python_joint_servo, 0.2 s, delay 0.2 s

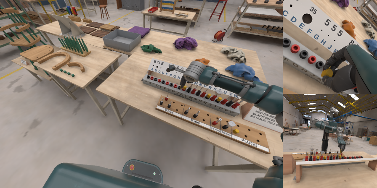R joints 86 44 -97 99 48 -71 79, 619 -154 131, 0 0 -100, 97 -25 0, 12, tips 15 33 124, 25 58 126, 6 61 125, -10 42 56, -22 41 51. Torso joints 740. Base. Camera 127 12 614, 59 13 -79, 22 -98 0
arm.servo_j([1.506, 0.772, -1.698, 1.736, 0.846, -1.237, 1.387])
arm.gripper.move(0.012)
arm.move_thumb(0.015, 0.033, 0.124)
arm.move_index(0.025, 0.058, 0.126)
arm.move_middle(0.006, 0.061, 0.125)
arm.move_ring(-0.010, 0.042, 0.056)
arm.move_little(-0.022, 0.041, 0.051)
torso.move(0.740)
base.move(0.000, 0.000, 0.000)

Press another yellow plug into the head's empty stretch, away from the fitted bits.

arm.servo_j([1.481, 0.462, -1.671, 1.440, 0.861, -1.250, 1.404])
arm.gripper.move(0.000)
arm.move_thumb(0.017, 0.053, 0.117)
arm.move_index(0.022, 0.047, 0.122)
arm.move_middle(0.006, 0.051, 0.121)
arm.move_ring(-0.010, 0.042, 0.057)
arm.move_little(-0.021, 0.041, 0.052)
torso.move(0.744)
